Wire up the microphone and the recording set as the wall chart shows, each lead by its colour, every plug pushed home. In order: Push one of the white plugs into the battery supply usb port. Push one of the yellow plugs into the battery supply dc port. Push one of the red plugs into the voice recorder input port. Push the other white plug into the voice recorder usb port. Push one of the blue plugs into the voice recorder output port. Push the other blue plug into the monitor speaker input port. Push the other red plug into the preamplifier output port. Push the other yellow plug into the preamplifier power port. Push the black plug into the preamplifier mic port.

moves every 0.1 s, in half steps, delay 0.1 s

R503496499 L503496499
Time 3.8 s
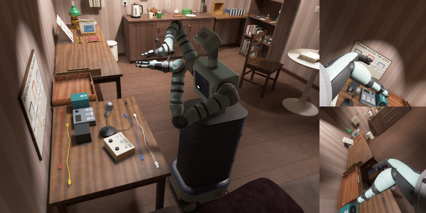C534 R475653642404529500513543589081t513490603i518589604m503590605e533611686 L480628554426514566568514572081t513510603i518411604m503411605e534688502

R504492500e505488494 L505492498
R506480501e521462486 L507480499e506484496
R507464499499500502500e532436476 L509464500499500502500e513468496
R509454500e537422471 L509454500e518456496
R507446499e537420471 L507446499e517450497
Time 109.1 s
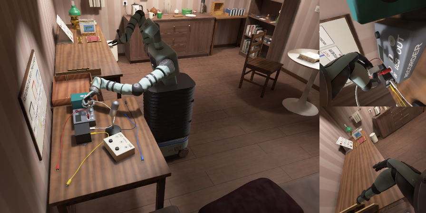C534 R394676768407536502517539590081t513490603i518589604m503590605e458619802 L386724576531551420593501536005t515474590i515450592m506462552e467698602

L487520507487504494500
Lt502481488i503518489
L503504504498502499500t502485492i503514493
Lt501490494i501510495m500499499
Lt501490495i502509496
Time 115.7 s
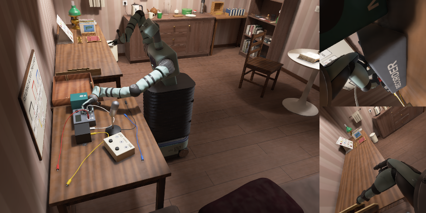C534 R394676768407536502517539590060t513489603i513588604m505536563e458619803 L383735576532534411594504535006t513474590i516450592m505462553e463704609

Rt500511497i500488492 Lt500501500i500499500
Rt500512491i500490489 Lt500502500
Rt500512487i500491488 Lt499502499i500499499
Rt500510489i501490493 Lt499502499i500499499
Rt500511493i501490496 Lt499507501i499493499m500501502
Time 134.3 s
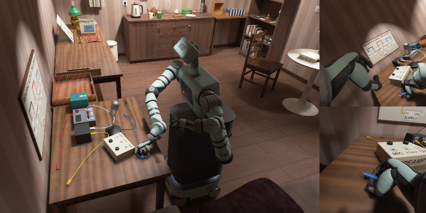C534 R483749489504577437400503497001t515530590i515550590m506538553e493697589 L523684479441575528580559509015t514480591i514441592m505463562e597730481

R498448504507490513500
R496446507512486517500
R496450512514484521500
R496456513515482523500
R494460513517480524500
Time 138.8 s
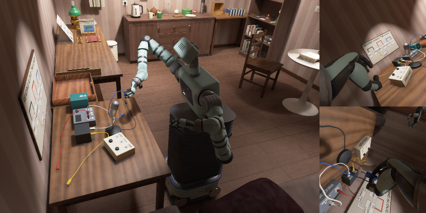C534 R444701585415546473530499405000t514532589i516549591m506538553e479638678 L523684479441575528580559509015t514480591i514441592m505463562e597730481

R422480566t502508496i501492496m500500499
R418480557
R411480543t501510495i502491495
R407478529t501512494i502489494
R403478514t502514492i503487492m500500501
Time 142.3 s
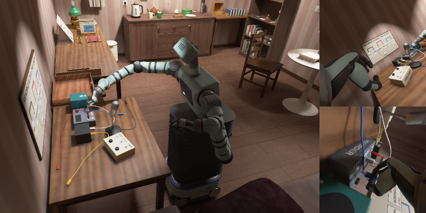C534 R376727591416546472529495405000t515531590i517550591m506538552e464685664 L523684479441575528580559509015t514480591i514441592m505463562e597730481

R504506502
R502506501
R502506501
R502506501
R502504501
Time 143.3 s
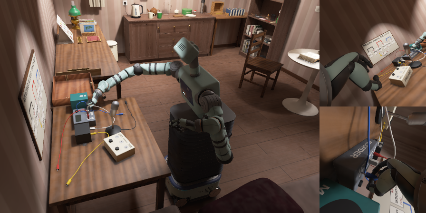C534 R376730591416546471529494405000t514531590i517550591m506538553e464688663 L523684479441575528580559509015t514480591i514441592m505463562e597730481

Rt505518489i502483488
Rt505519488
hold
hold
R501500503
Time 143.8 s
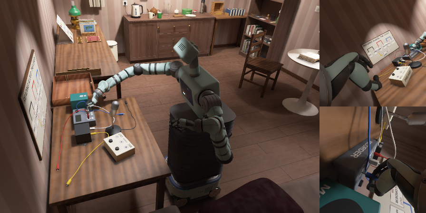C534 R376730591416546471529494405000t513532589i515549591m506538553e464688663 L523684479441575528580559509015t514480591i514441592m505463562e597730481

hold
R501506503
R503512504
R502516505
R502522505
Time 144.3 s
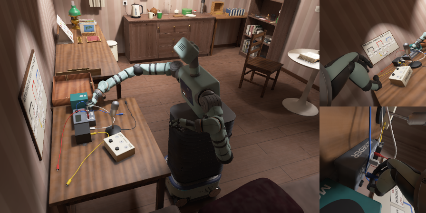C534 R376731591416546471529493405000t512532589i515550591m506538553e464689663 L523684479441575528580559509015t514480591i514441592m505463562e597730481

R500524504
R501528507t507517490i504482489
R501524507
R504518506
R505512507
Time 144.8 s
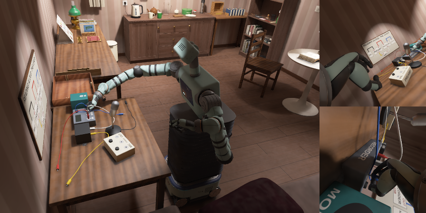C534 R375736591416547471529494405000t511536588i516545590m506538553e464693661 L523684479441576528580559510015t514480591i514441592m505463562e597730481

Rt505516490i503486490
hold
R502500501
R502490501t505517489i503485489
R503480499i503485488
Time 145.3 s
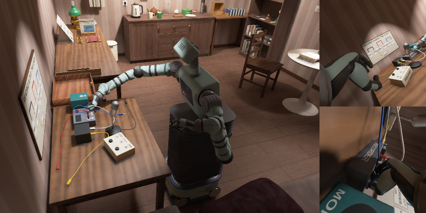C534 R376736592416546471529494405000t512536588i516543590m506538552e464693662 L523684479441575528580559509015t514480591i514441592m505463562e597730481

R503480499t505516489i503486489
Rt504513492i502489492
hold
hold
R505496503
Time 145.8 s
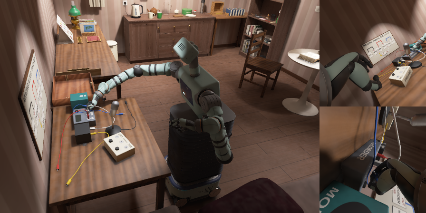C534 R376734591416546471529494405000t512536589i516543591m506538553e464691662 L523684479441575528580559509015t514480591i514441592m505463562e597730481

R513492504
R522486509
R528482512
R536482513
R541484516499500497500
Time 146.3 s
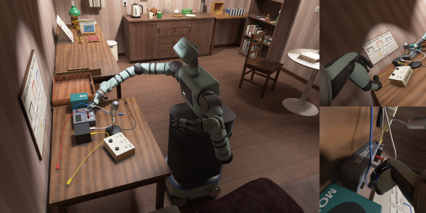C534 R380732593416546471529494405000t512537589i516543591m506538553e465689668 L523684479441575528580559509015t514480591i514441592m505463562e597730481

R547484521499502497500t505514491i503488491
R552486526500504496500t505516490i503486490
R555490528501504494500t506517488i504484488
R555496528501506494500t506518487i504484487
R553506529500510491500t506519486i504483486
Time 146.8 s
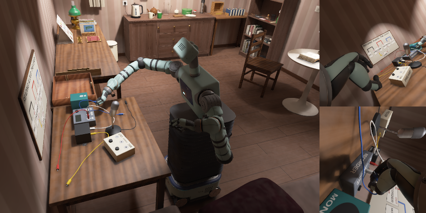C534 R393729599417549474526493404000t512537589i516543591m506538553e470682682 L523684479441575528580559509015t514480591i514441592m505463562e597730481

R551516532502512487500
R551520532503514486500
R551524532504516484500
R550526534504516484500
R548526533504516484500
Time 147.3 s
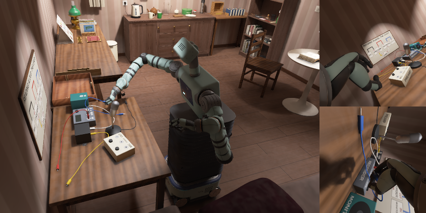C534 R408734608420559485513493401000t512537590i516543591m506538553e476676691 L523684479441575528580559509015t514480591i514441592m505463562e597730481

R547524530503514486500
R543524526502512487500
R538522519501510489500
R531520513501506494500
R528518512500504496500
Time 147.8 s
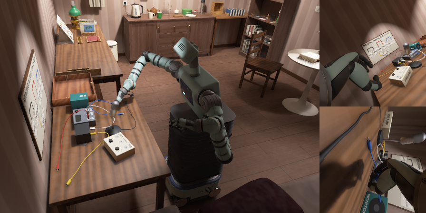C534 R421742616427569497498494400000t512537590i516543591m506538553e480675697 L523684479441575528580559509015t514480591i514441592m505463562e597730481

R524516510500504496500t505516489i503486489e503502504
R525518508502504496500t505514491i503488491
R523516507502504496500
R518510504
R512506504i503488491
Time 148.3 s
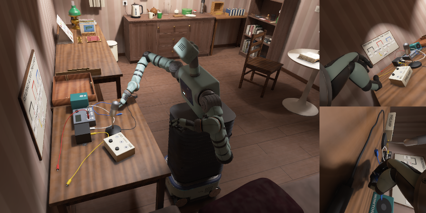C534 R427747618430571500495495400000t512537590i516543591m506538553e481676698 L523684479441576528580559509015t514480591i514441592m505463562e597730481

R505502503t504507496i502494495m500500502
Rt502494500i499507499m500499506
Rt502484500i498517500
Rt501482502i498517500m499499508
Rt500486502i499513499m499500507
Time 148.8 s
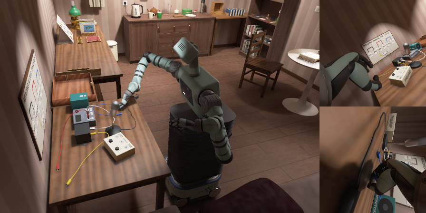C534 R428749618430571500494495400000t514532590i515550592m506537556e482677699 L523684479441576528580559509015t514480591i514441592m505463562e597730481

Rt500493500i499507498m499500507
Ri500502500m500500502
Ri500498500
hold
Rm500500499
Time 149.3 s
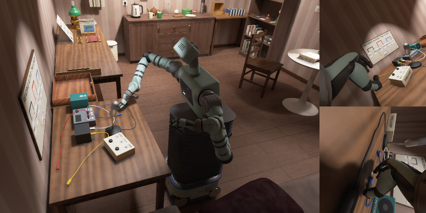C534 R428749618430571500494495400019t514518590i514563591m505537563e482677699 L523684479441576528580559509015t514480591i514441592m505463562e597730481

hold
hold
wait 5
R502488501497502496500
R502476501497504492500t500502500i500498500
R499464502496506487500
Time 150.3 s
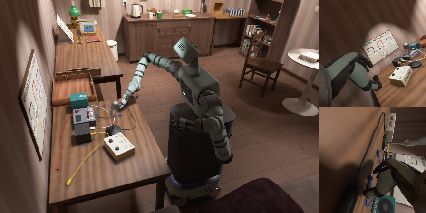C534 R428748618431572500494494400018t514518590i514561591m505537562e482676699 L523684479441576528580559509015t514480591i514441592m505463562e597730481

R498458504493508479500t500507499i501493498m500500498
R496466504489510472500t500501500i500499500m501500500
R493476505487512471500t500506499i501494499m500500499
R492486507488512470500t500498501i500502501m500500501
R491492509487512467500
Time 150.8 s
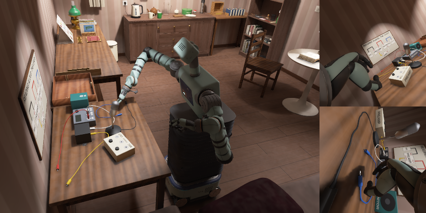C534 R427740619447585499484489402012t514522590i514556591m505537562e482666698 L523684479441575528580559509015t514480591i514441592m505463562e597730481

R492494507487512467500t500497501
R492494507487514467500
R489492508487514467500e474422422
R487492512489514468500e479450438
R489494513489514468500e487482467
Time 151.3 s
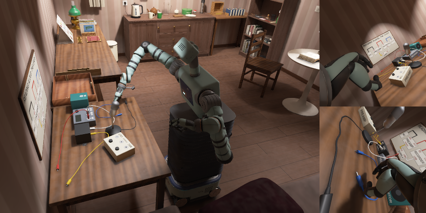C534 R425739621476597492468484407014t514521591i515558591m505537562e478650686 L523684479441576528580559509015t514480591i514441592m505463562e597730481

R494498513490514466500e488498479
R492498512490512466500e487508482
R490498511487512467500e488512487
R490496511487514467500e487516489
R491496509487514467500e486520488
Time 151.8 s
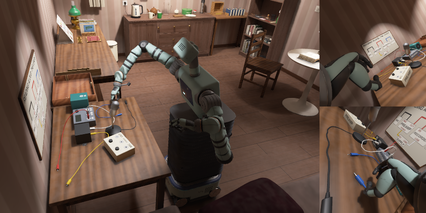C534 R423739623506598482452487413014t514521591i515558591m505537562e475649680 L523684479441576528580559509015t514480591i514441592m505463562e597730481

R493498510487514467500e487528496
R490496511487514469500e488532501
R492496512487514469500e488534501
R492500512487512469500e488538501 Le496502494
R491498509488512470500e489538499
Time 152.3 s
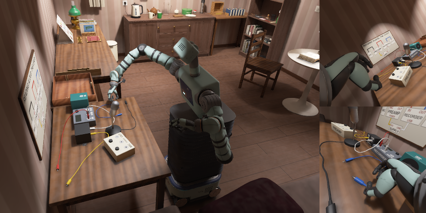C534 R421738626536587467437496423014t514521591i515558591m505537562e471658680 L523684480441576528580559509015t514480591i514441592m505463562e597730481

R494496508489512472500e492532498
R498498508490510479500e490530497
R499498506494506486500e491524496
R499498502
hold
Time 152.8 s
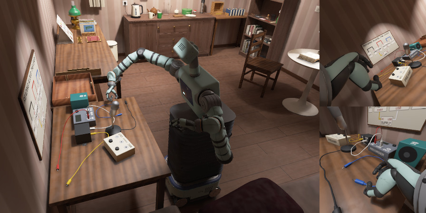C534 R420738627549576457431504428014t514521591i515558591m505537562e470663680 L523684480441575528580559509015t514480591i514441592m505463562e597730481

hold
hold
hold
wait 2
R510504494502500501500
R518514487504500504500e502510510
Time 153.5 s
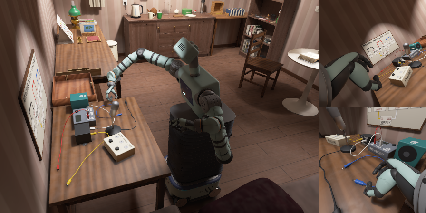C534 R420739626549576457431505428014t514521591i515558591m505537562e470663680 L523684479441576528580559509015t514480591i514441592m505463562e597730481

R524524479505500507500e507514517
R529530474507500508500e504514511
R524532479505500507500
R517532488t501503500i500498501
R510524494502500501500t500505500i500496501
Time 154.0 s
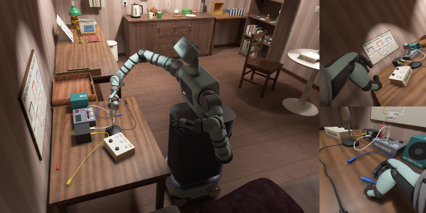C534 R426747621545580461431504428014t514521591i515558591m505537562e471666683 L523684479441575528580559509015t514480591i514441592m505463562e597730482

R504514496i500495500
Rt500503500i500495500
Ri501495500
R504498502t501502500i501495500
Rt500502500i500495500
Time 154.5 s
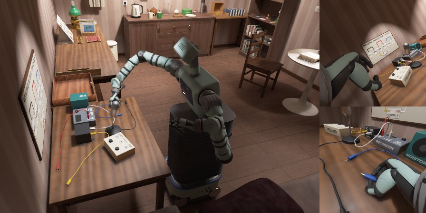C534 R426750620545581462431505428006t514526591i515551592m505537562e471668682 L523684479441575528580559509015t514480591i514441592m505463562e597730482

Rt500503500i500495500
Rt500499499i500499499
Rt501506496i502492495m500500499
Rt502514492i503486490m500500497
Rt503519488i504482487
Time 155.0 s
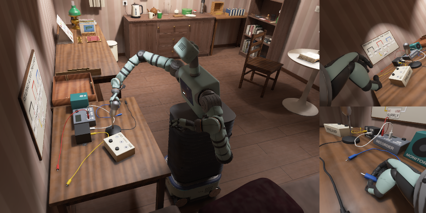C534 R426750620545581462431505428002t515527590i516547591m505537561e471668682 L523684479441575528580559509015t514480591i514441592m505463562e597730482

Rt501515492i502487491m500500497
R502494501t501512495i502489494m500500497
R500486500499500502500t500508497i501492496
R500476500500500504500t501508497m500500497
R500462500502496510500t501508496i502491495
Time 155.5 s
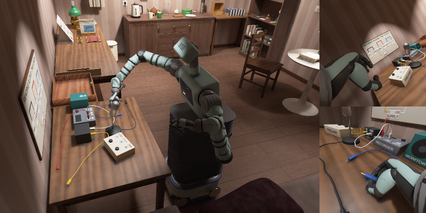C534 R426749620544581461430504428001t514528590i515547591m505537557e471668682 L523684479441576528580559509015t514480591i514441592m505463562e597730482

R500448500504492515500
R498444499504490522500m500500498
R499446497506488528500t502510495i501490494
R496446498507486530500t502512494i501488493m500501498
R494448499506484532500t502510495i501490494
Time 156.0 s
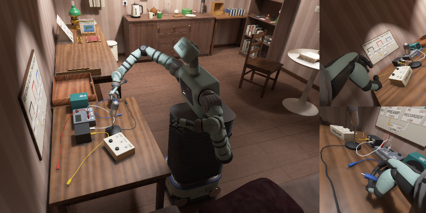C534 R425736620530590469437494422001t515528590i516547591m505537554e475658686 L523684479441575528580559509015t514480591i514441592m505463562e597730482

R493450501506484532500t501509496i502491495m500501499
R490450502506484532500
R487452503508484533500
R485454504509484531500
R483456503506484532500
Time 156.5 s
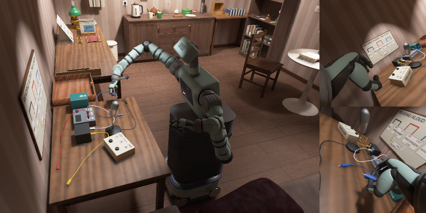C534 R421723621504597478454482413002t515528590i517547591m505538553e480651689 L523684479441575528580559509015t514480591i514441592m505463562e597730482

R481458502506486532500
R479462498506486532500
R478464496508484533500
R478466491508486533500
R475468487506486532500
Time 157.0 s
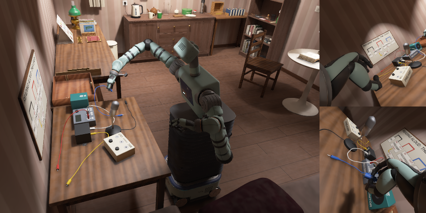C534 R413713620476596483474477406002t515528590i517547591m505538553e482648691 L523684479441576528580559509015t514480591i514441592m505463562e597730482

R477470484506484532500
R478470482506486532500i501490494
R478472482508486533500t502512494i501488493
R479474480508484533500t502514493i502487492
R481476479506484532500t502516491i503485490
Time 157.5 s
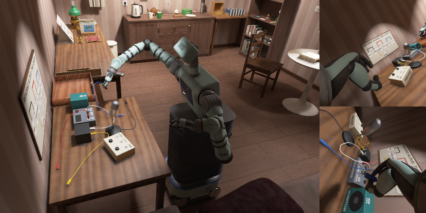C534 R405704615448584484497480402002t515528590i516547591m505538553e480649689 L523684479441576528580559509015t514480591i514441592m505463562e597730482

R481478479505486534500t503518490i504484488
R479478479507486535500t503519489i504482487
R479480479508486533500
R479480479506484532500
R479482479506484532500
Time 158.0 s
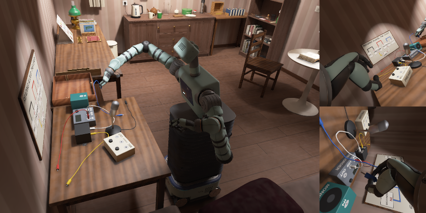C534 R398699608426565480517489402001t515528590i516546591m505538553e477653687 L523684479441576528580559509015t514480591i514441592m505463562e597730482

R479486476506486532500
R473490473505488530500
R461498467504490524500
R450512462503492517500
R445534459
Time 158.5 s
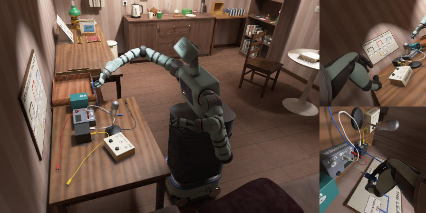C534 R387698599416547474530500405001t515528590i516546591m505538553e470662679 L523684479441576528580559509015t514480591i514441592m505463562e597730482

R448556461
R460574469
R474582480
R487576491
R497564496
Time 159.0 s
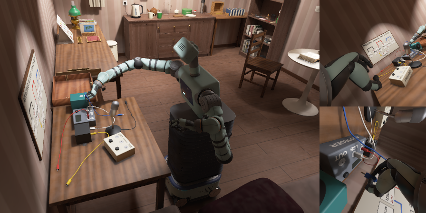C534 R376718592415546473530500405001t515528590i516546591m505538553e464680666 L523684479441576528580559509015t514480591i514441592m505463562e597730482

R500544500t502517490i504484488
R502524501t502513493i503487491m500500499
R504508500t501509496i502491495
Rt501508496
hold
